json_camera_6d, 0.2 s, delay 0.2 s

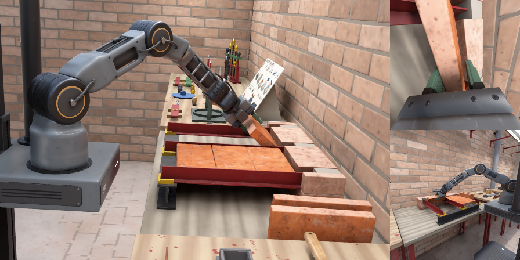R 201 -18 1593, 70 60 40, 70 -70 -17, 43. Base. Camera 1298, 6 -96 -26
{"arm": {"position": [0.201, -0.018, 1.593], "rotation": [-0.176, -0.400, 0.899, 0.696, -0.697, -0.174], "gripper": 0.043}, "base": [0.000, 0.000, 0.000]}

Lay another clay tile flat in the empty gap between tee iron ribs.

{"arm": {"position": [0.200, -0.017, 1.593], "rotation": [-0.176, -0.400, 0.900, 0.694, -0.699, -0.175], "gripper": 0.090}, "base": [0.000, 0.000, 0.000]}
